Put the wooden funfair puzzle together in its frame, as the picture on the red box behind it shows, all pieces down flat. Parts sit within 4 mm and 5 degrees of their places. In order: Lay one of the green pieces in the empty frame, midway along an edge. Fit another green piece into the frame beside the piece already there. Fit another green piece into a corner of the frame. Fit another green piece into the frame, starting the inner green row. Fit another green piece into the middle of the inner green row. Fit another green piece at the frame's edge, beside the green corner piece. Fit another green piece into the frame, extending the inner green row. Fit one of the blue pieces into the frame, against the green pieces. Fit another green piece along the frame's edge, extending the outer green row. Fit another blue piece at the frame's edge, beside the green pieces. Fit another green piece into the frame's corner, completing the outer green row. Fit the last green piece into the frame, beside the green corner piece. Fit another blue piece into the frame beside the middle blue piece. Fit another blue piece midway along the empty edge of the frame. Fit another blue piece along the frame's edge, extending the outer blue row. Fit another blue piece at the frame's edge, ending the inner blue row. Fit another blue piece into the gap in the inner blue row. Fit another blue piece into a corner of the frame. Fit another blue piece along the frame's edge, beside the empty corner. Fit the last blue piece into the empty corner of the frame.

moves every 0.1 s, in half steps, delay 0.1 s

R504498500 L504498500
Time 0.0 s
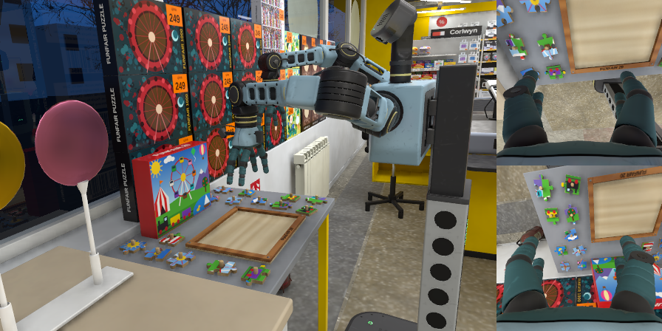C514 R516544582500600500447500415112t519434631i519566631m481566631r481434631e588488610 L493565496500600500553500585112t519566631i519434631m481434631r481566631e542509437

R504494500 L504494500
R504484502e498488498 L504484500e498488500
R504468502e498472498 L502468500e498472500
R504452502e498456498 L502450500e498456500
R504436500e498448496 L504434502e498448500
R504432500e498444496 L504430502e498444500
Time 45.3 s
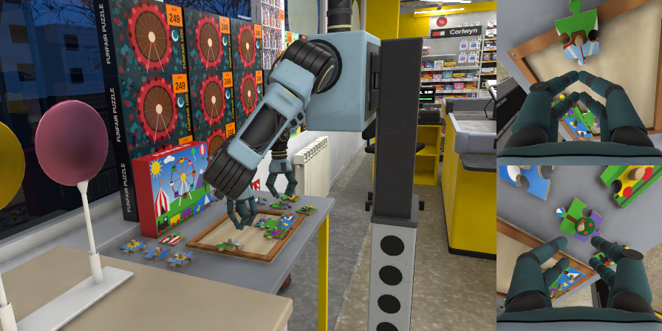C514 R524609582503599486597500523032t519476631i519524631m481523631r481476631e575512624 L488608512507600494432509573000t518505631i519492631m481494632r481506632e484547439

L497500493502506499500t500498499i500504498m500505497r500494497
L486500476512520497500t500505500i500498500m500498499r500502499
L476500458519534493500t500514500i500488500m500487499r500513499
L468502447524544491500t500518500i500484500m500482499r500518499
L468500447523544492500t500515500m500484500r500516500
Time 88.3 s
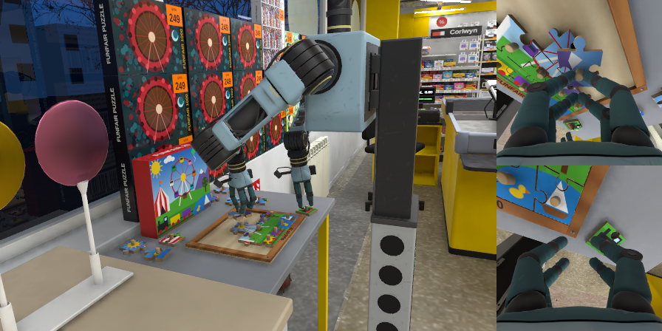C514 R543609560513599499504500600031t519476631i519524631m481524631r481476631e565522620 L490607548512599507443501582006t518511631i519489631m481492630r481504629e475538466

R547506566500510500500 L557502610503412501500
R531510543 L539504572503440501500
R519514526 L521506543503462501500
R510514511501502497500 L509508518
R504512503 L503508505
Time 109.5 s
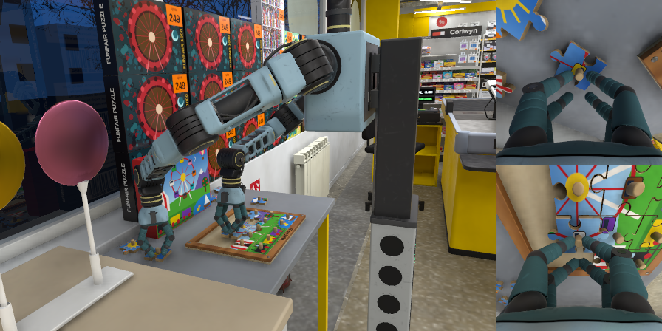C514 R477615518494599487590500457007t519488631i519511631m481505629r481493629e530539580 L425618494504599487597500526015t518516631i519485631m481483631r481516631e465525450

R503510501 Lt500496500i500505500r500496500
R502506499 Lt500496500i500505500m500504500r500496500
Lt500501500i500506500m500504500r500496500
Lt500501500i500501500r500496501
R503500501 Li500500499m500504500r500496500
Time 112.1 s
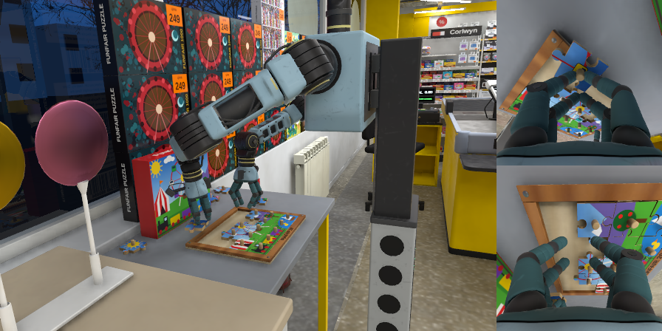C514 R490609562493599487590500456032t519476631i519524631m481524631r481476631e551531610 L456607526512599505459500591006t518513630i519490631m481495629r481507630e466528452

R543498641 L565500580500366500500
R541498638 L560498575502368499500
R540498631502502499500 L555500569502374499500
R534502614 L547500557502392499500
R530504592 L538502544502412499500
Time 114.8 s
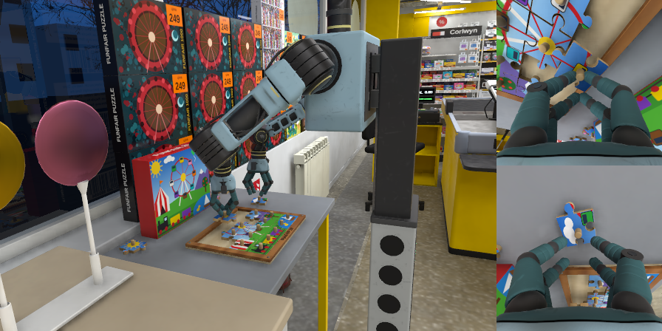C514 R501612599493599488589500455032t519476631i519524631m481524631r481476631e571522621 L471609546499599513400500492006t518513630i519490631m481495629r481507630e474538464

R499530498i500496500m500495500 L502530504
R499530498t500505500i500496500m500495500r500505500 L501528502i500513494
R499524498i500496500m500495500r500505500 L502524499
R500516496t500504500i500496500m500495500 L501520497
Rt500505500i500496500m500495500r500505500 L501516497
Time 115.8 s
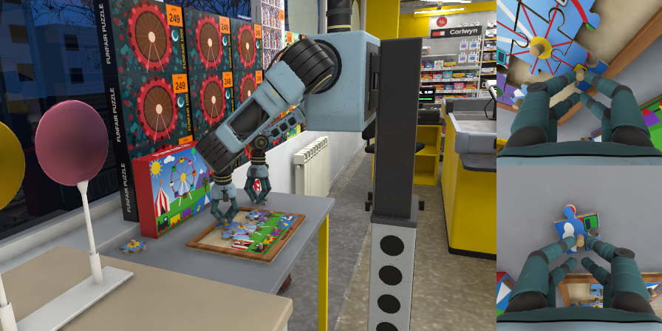C514 R501618599494599488589500455009t519489631i519514631m481510631r481489631e569525619 L471617547499599511401501487006t518513630i519490631m481495629r481507630e477540468

Rm500495500r500505500
Rt500504499i500496499m500497499r500502499
Rt500507498i500490497m500493496r500507496
Rt500510496i500485494m500488493r500511493
Rr500512494 Lt500494498i500510496m500507497r500492497
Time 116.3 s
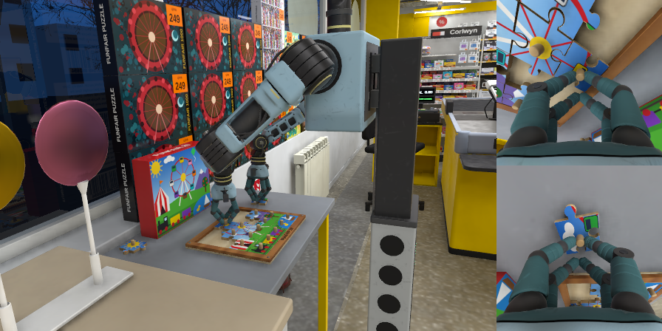C514 R501618599493599488589500455008t519489631i519513631m481506631r481493631e569525619 L471617547499599511401501487006t518513630i519490631m481495629r481507630e477540468

R501492497 Lt500498500i500503499m500502499r500497499
R501482497 L501496497t500501500i500499500m500499500r500501500
R498468492 L501486497t500503500i500497500m500497500r500503500
R494456483e497480508 L501476497t500505500i500495500m500495500r500505500
R480448458500502500500 L498464492t500513500i500487500m500485501r500514501
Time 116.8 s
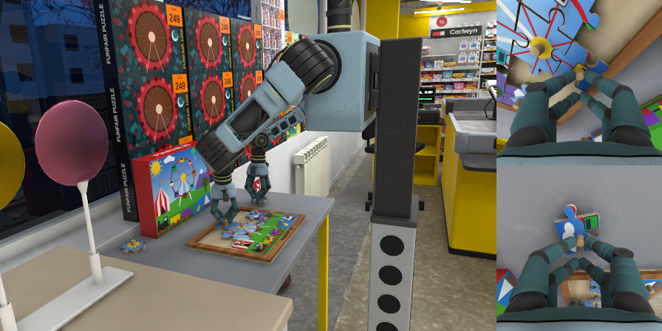C514 R500615599493599488589500455007t519490631i519513631m481505630r481494630e570524619 L471616547499599511401501487011t518515631i519488631m481493630r481509630e477540468

R465448430500506500500 L494458483499500498500t500509500i500489500m500485501r500514501
R449460398500508500500 L480460458497500499500t500505500m500487501
R435472373500510500500 L466468432496500500500r500506500
R428486357500510500500 L448478401494500501500r500503500
R423492348500512500500 L437484377493500499500
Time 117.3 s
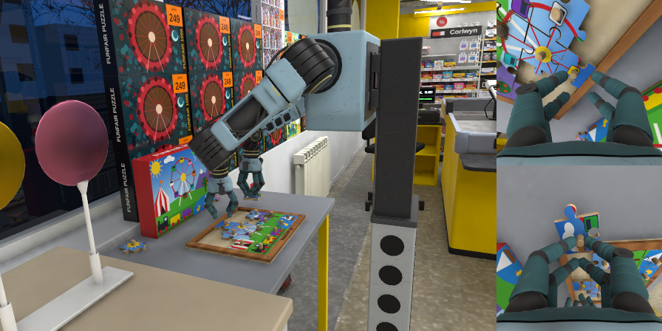C514 R492608583493599488587500451007t519490631i519513631m481505630r481494630e563524618 L468609541499600510401501487031t518524631i519476631m481477631r481523631e474538462

R424496345500512500500 L430488363493500499500
R424496345500512500500 L427490355493500499500
R425496347500512500500 L425492352493500499500
R425496347498510501500e398522398 L426492354491500500500e493458397
R427498351499510503500 L428490357491500500500
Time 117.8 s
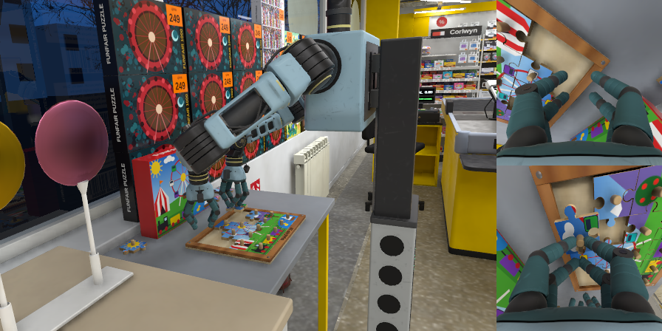C514 R477607554493599489583499445007t519490631i519513631m481505630r481494630e543532604 L454607514500600506401501487031t518524631i519476631m481476631r481524631e470533441

R430498358499510503500 L431490364491500500500
R442500377501510502500 L442492382
R454500402501508502500 L453494405496500500500
R469502435 L469496435496500500500
R482504462 L484496461
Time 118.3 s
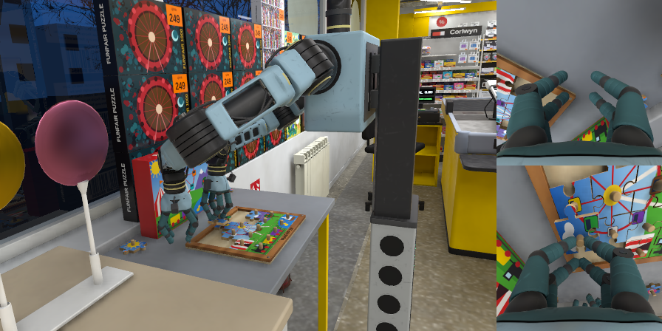C514 R464607529492599489580500440007t519490631i519513631m481505630r481494630e527535583 L442606490500600502401500487031t518524631i519476631m481476631r481524631e471525424

hold
R499504494 L499498494
hold
hold
hold
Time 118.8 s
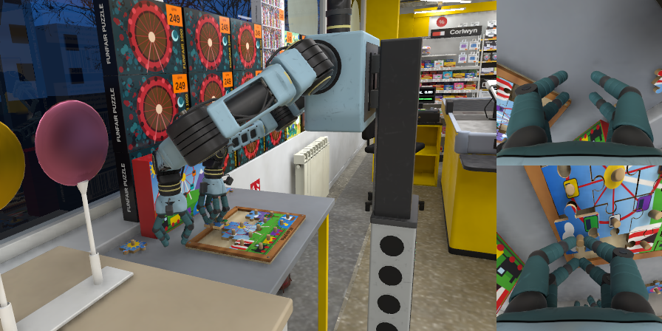C514 R462608525492599489579500439007t519490631i519513631m481505630r481494630e525535578 L440606487500600500401500487031t518524631i519476631m481476631r481524631e471524422

R503500501
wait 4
R504500503 L504498503
R504500505 L504498505
hold
R504498503
hold
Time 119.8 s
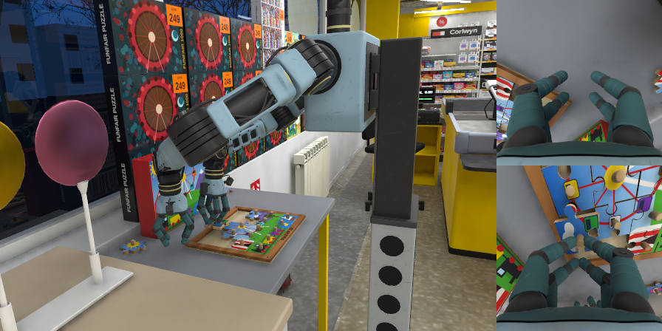C514 R463609526491599489579500439007t519490631i519513631m481505630r481494630e525535578 L440606487500600500401500487031t518524631i519476631m481476631r481524631e471524422

hold
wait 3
R502512499500496500500
R503524496500494500500
R503530496500494500500
R504528498
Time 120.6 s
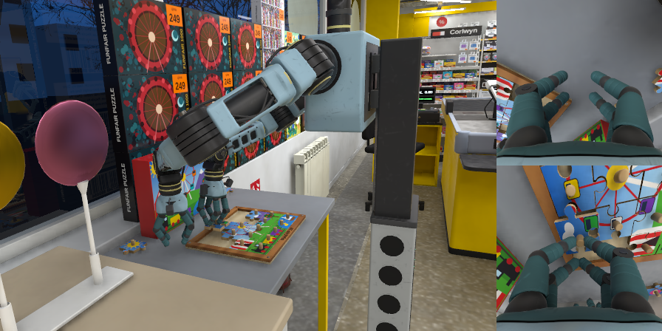C514 R462611525492599489580500441007t519490631i519513631m481505630r481494630e525535577 L440606487500600500401500487031t518524631i519476631m481476631r481524631e471524422

R502524499
R503520501
R503518501
R503514501
R503510501
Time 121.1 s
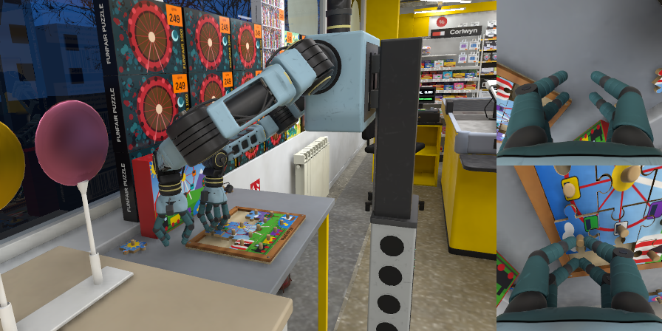C514 R462615525492599489581500441007t519490631i519513631m481505630r481494630e526537575 L440606487500600500401500487031t518524631i519476631m481476631r481524631e471524422

R503506501
hold
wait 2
Rt500506498i500489496m500492496r500508496
R503496501t500502499i500496499m500497499r500503499
R503486501t500499500i500501500m500501500r500499500
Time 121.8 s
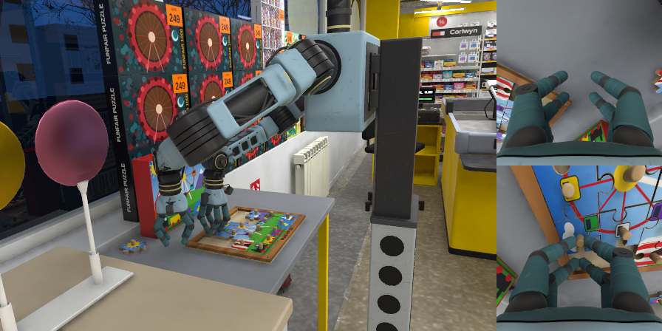C514 R462617525492599489581500441007t519490631i519513631m481505630r481494630e526537574 L440606487500600500401500487031t518524631i519476631m481476631r481524631e471524422

R504476503t500497500i500503500m500503500r500497500
R505464506t500495500i500505500m500505500r500495500
R510456515t500486500i500514499m500516500r500485500
R520460542502500499500t500489500i500510500
R533470570504500498500i500506500m500513500r500488500
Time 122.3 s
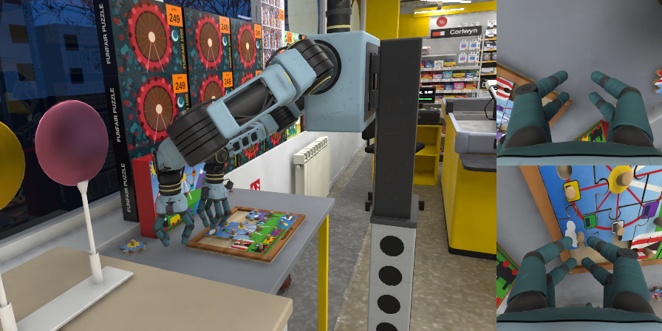C514 R463611526492599489581500441025t519480631i519521631m481514631r481485631e526536577 L440606487500600500401500487031t518524631i519476631m481476631r481524631e471524422

R549482603505500496500r500494500
R559488629505500496500
R567490645506500495500
R570492653506500495500
R571492654506500495500
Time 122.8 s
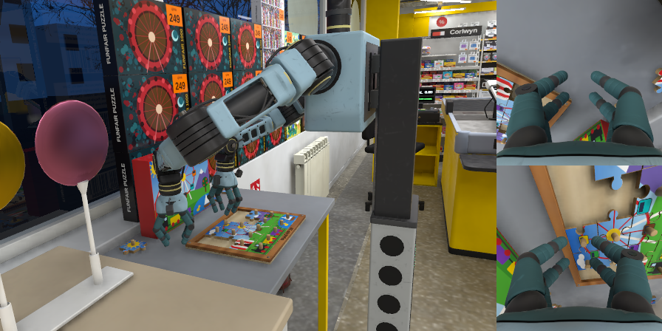C514 R473608548493599492581501441032t519476631i519524631m481524631r481477631e534534594 L440606487500600500401500487031t518524631i519476631m481476631r481524631e471524422

R571492654506498495500
R572494656506498493500
R572494656507500492500
R570494653508500494500
R568492643508500494500
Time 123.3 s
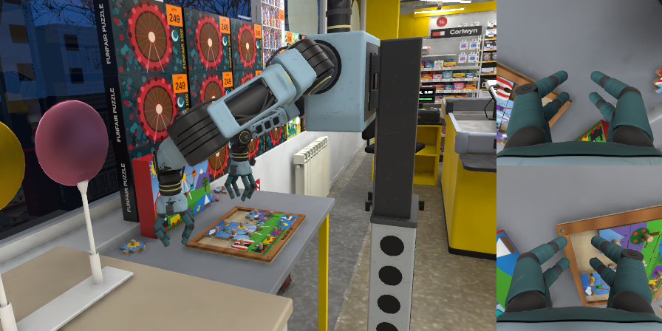C514 R486607578497600496581500442032t519476631i519524631m481524631r481477631e551528612 L440606487500600500401500487031t518524631i519476631m481476631r481524631e471524422

R558494623
R547494599505500496500
R533496569
R522498541
hold
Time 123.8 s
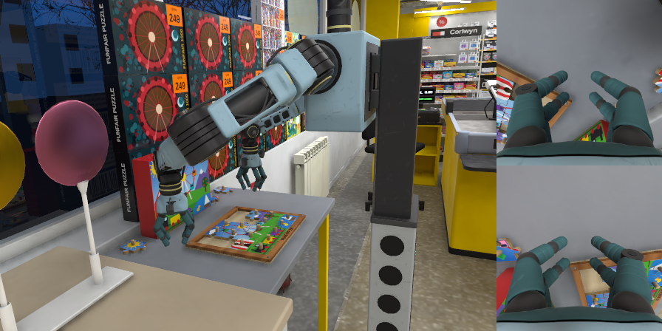C514 R496606599500600499581500442032t519476631i519524631m481524631r481477631e564522619 L440606487500600500401500487031t518524631i519476631m481476631r481524631e471524422

hold
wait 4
R499498498
hold
hold
hold
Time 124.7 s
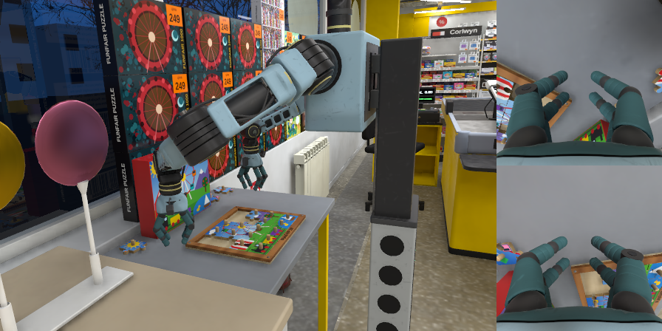C514 R496606601500600500581500442032t519476631i519524631m481524631r481477631e565522620 L440606487500600500401500487031t518524631i519476631m481476631r481524631e471524422

hold
R504500498 L504498498
R509500496 L507498497 B503500500
R514500493 L514498493 B506500500
R520500491 L520500491 B510500500
R524500486 L525500488 B512500500
R530500484 L531500485 B514500500
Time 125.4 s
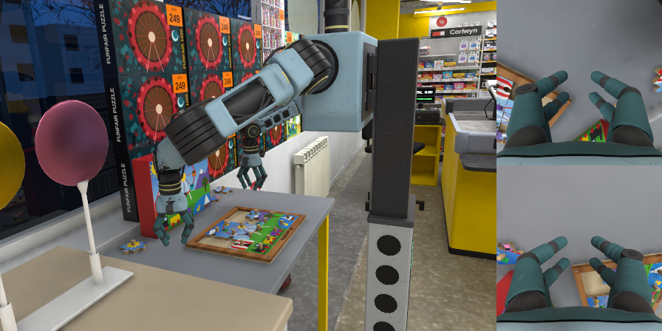C514 R496606601500600500581500442032t519476631i519524631m481524631r481477631e564521621 L440606488500600500401500487031t518524631i519476631m481476631r481524631e470524422

R536498483 L534500484 B515500500
R538498482 L536498483 B515500500
R536498483 L536498483 B514500500
R534500484e516490506 L534498484 B513500500
R531500485 L531498485 B512500500
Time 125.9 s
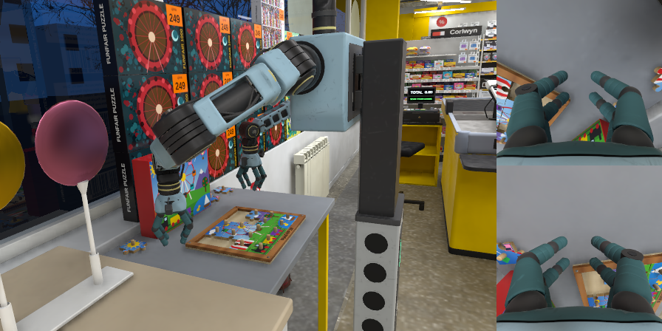C514 R495606601500600500581500442032t519476631i519524631m481524631r481477631e562521625 L439606488500600500401500487031t518524631i519476631m481476631r481524631e465523421

R525498488 L525500488 B509500500
R518498491 L518500491 B506500500
R513498494
L509498496
hold
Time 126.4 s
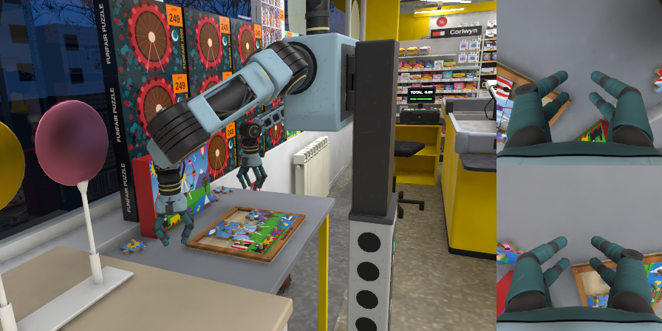C514 R496606601500600500581500442032t519476631i519524631m481524631r481477631e561519628 L440606488500600500401500487031t518524631i519476631m481476631r481524631e463522420

hold
hold
hold
hold
R502498499 L502498499
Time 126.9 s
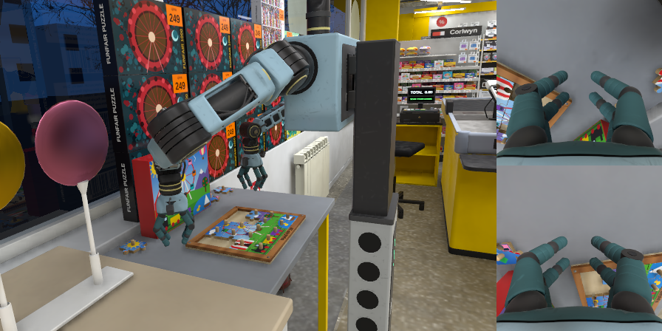C514 R496606600500600500581500442032t519476631i519524631m481524631r481477631e561519628 L440606487500600500401500487031t518524631i519476631m481476631r481524631e463522420

Re503508501 Le499508498
Re504514505 Le499514494
R502498499e507520506 L502498499e498522492
Re508524507 Le498526490
Re508528507 L502496499e498528490
Re510532506 Le498532490
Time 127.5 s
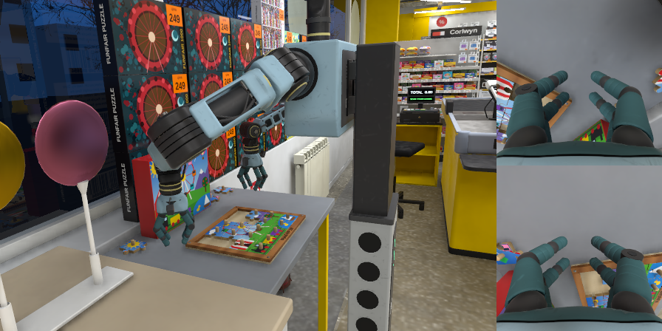C514 R496606600500600500581500442032t519476631i519524631m481524631r481477631e562522628 L440606487500600500401500487031t518524631i519476631m481476631r481524631e463524419

Re510536506 Le499536489
Re509538505 Le500538491
Re507536506 Le498538492
Re507536506 L502500499e498538492
Re506536504 Le497536495
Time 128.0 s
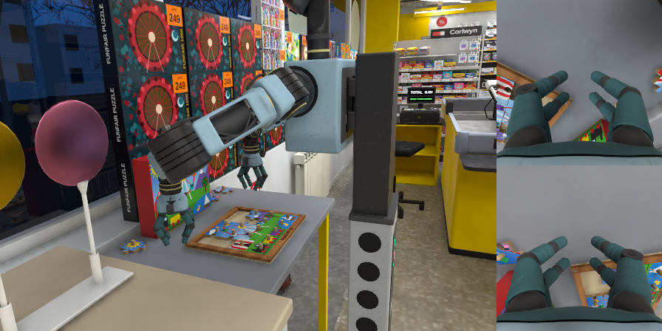C514 R496606600500600500581500442032t519476631i519524631m481524631r481477631e564528630 L440605487500600500401500487031t518524631i519476631m481476631r481524631e463531416

Re506534504 Le498534496
R502500499e504530503 L502500499e498528496
Re501524502 Le499524498
L502502499
Re498510501 Le498512501
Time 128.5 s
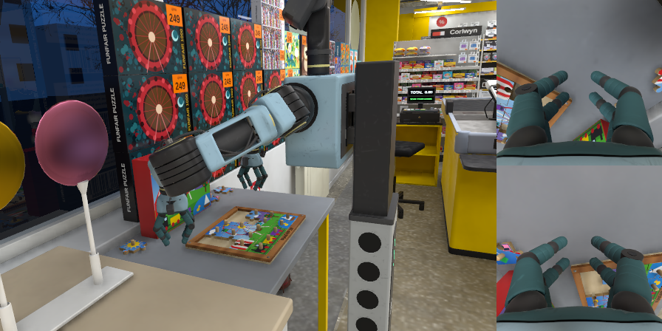C514 R497606600500600500581500442032t519476631i519524631m481524631r481477631e565534630 L440605487500600500401500487031t518524631i519476631m481476631r481524631e463537415

hold
L502500499
hold
hold
hold
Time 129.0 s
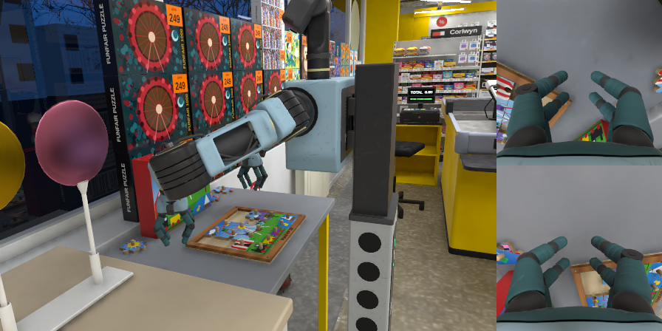C514 R497606600500600500581500442032t519476631i519524631m481524631r481477631e565535631 L440606487500600500401500487031t518524631i519476631m481476631r481524631e463538415

R497500504500504500500 L496500500500498500500
R490502511498510501500 L484500499502496499500
R470502534497526504500 L455502499503488501500
R448504558495544504500 L424504498505478502500
R424506587496564506500 L386506499508468503500
R406508609494580507500 L360508498511460504500
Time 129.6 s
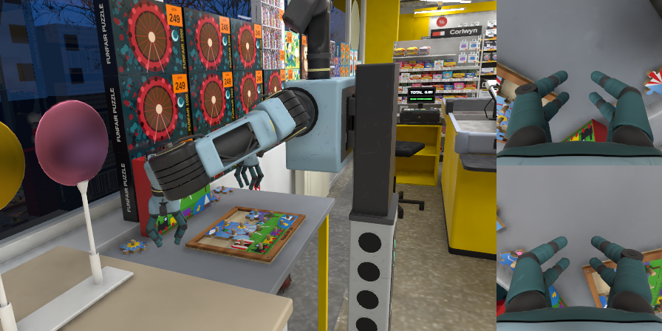C514 R491606606499600498572500430032t519476631i519524631m481524631r481477631e564536631 L433606487500600502402500480031t518524631i519476631m481476631r481524631e462539416

R395508625496590511500 L343508499512456506500
R393508633497596512500 L335508497510454506500
R394506632497596512500 L335508498511454508500
R401506627500592513500 L344508497511454508500
R416508608501580511500 L365508495508460507500
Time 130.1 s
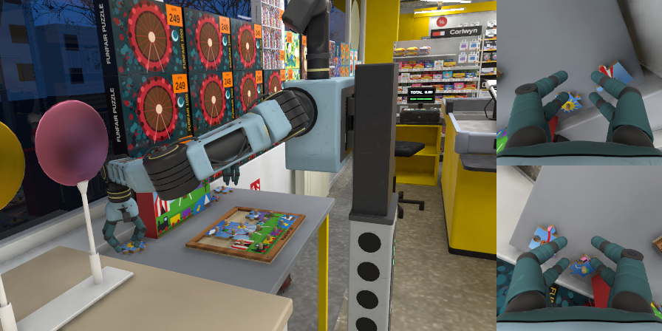C514 R471608630492600497520499402032t519476631i519524631m481524631r481477631e553539629 L402608487497600508412501452031t518524631i519476631m481476631r481524631e457542426

R434508589502564510500 L392508496506468508500
R458508560503544507500 L428508497503478507500
R475508536503528505500 L457508498503486505500
R490506516 L479506499
R496504506 L493504499
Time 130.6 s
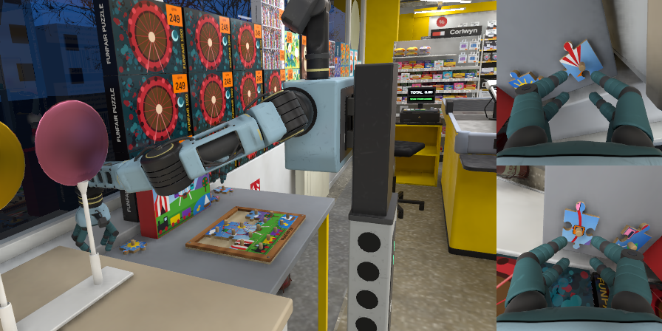C514 R460610645487599501484499401032t519476631i519524631m481524631r481476631e541541624 L384610487492599511422501437031t518524631i519476631m481476631r481524631e452543438

hold
R500502500
L502500499
hold
hold
hold
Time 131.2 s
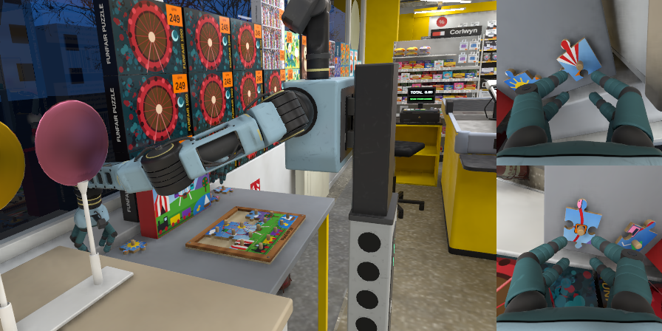C514 R459611645486599502483500402032t519476631i519524631m481524631r481476631e540542624 L383611487491599511423500437031t518524631i519476631m481476631r481524631e452544440

hold
hold
L501498497
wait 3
R503512496t500505500i500495500m500496500r500504500 L502514499t500495500i500505500m500505500r500495500
R504526494 L502530499
R504538494i500495500m500496500 L500540500m500505500r500495500
R502538495t500505500i500495500m500496500r500504500 L500540500t500495500i500505500m500505500r500495500
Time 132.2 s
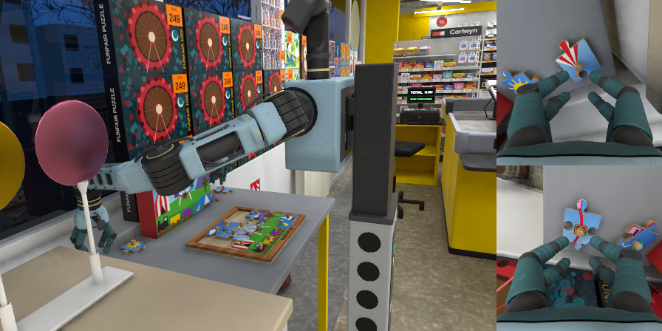C514 R459612645486599502483500402026t519479631i519522631m481522631r481479631e540542623 L383612487491599511423500437025t518520631i519479631m481479631r481521631e452544440

R503530496t500505500i500495500m500496500r500504500 L502532499t500495500i500505500m500505500r500495500
R503520496i500495500m500496500 L502522499m500505500r500495500
R504510498t500505500i500495500m500496500r500504500 Lt500495500i500505500m500505500r500495500
Rt500505500i500495500m500496500r500504500 Lt500495500i500504500m500505500r500495500
Ri500495500m500496500 Li500504500m500505500r500495500
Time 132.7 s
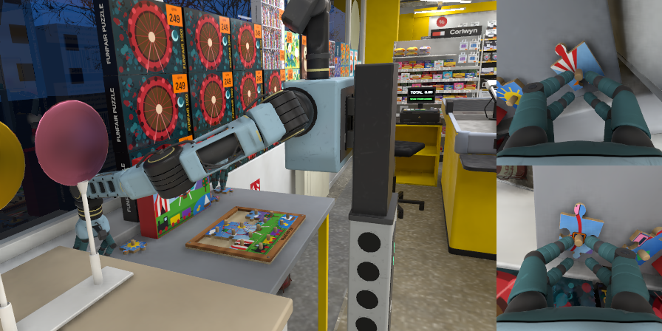C514 R459618644486599502483500402013t519485631i519515631m481517631r481484631e539544622 L383618487491599511423500437013t518514631i519485631m481486631r481514631e452546443

Ri500495500m500496500r500504500 Lt500499500i500500501m500505500r500495500
Rt500499500i500500499m500496501r500504501 Lt500501500m500505500r500495500
Rm500496501 Lm500505500r500495500
Ri500500499m500496500r500504500 Lt500499499i500502499m500501499r500499499
Rm500494500r500505500 Lt500495498i500507497m500504497r500495497
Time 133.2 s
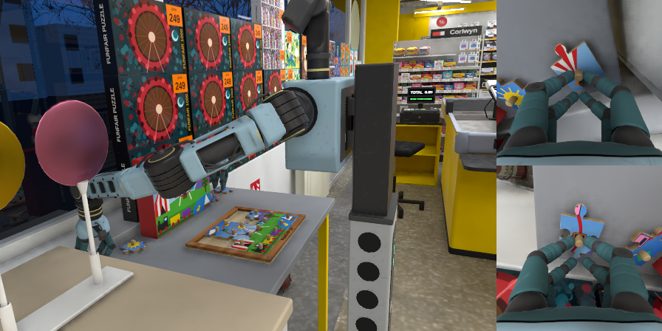C514 R459618644486599502483500402010t519487631i519513631m481511631r481489631e539544622 L383618487491599511423500437010t518513631i519486632m481492631r481508631e452546443

Rm500494500r500506500 Lt500492497i500512495m500509495r500491495
Rt500501500m500497500r500503500 L504498498t500490496i500514494m500512494r500488494
Rt500505498i500494498m500495497r500505497 L504492498t500491497m500511495
Rt500508497i500489496m500490495r500510495 L504484500r500490495
Rt500510496i500486494m500487493r500513493 L509468500
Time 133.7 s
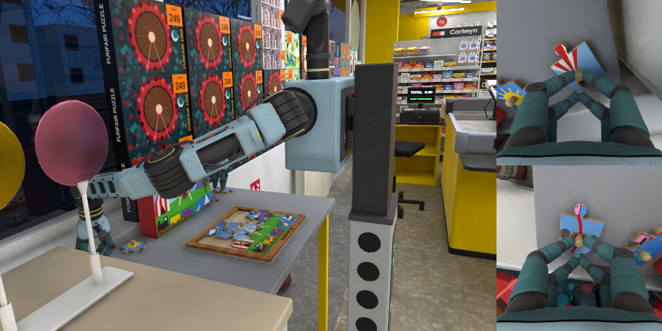C514 R459618645486599502483500402010t519487631i519513631m481507632r481493631e539544622 L383618487491599511423500437007t518511630i519488631m481494630r481506630e452546442

Rr500512494 L520456506
Rt500508497 L548448513500504500500
L582448523500506500500
L620456534500508500500
L650470542500510500500
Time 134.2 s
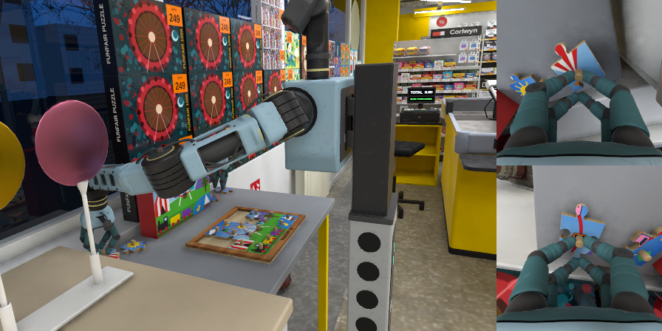C514 R459618645486599502483500402007t519489630i519512631m481505631r481494630e539544622 L388611489491599511422500438006t518511631i519488631m481494630r481506630e453544436

L671484547501510497500
L679492550501510497500
L682498553501512497500e519500469
L684500552501512497500e512504483
L684500552501512497500
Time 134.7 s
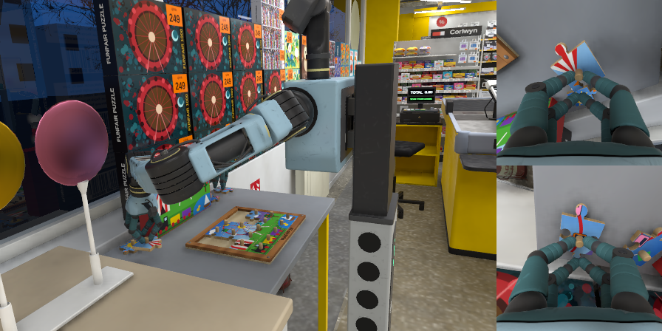C514 R459618645486599502483500402007t519489630i519512631m481505631r481494630e539544622 L419607498490599511418499443006t518511631i519488631m481494630r481506630e459543424

L684500552500510496500
L679500550500510496500
L669500548501510497500
L649502542501510497500
L620504534501508497500
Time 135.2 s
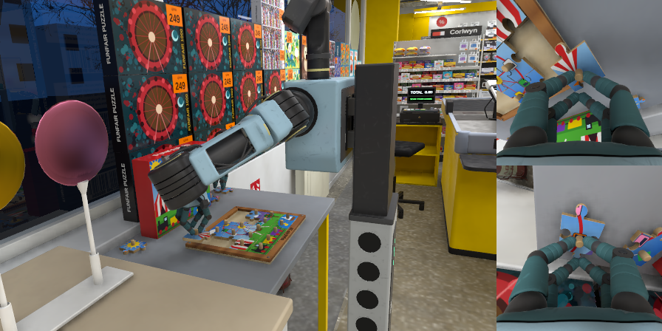C514 R459618645486599502483500402007t519489630i519512631m481505631r481494630e538545622 L453607508492599512414499448006t518511631i519488631m481494630r481506630e460547425

L584506522
L551506514
L527506505
L512506501500502500500
L504506498
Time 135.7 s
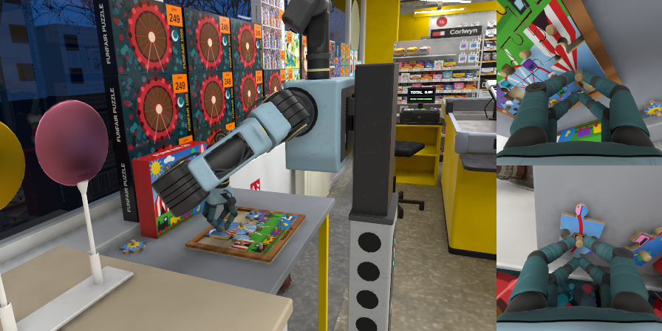C514 R459618645486599502483500402007t519489630i519512631m481505631r481494630e538545622 L470608513493599512413500451006t518511631i519488631m481494630r481506630e459552431

L502504499
hold
hold
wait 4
L501512497
L503524496
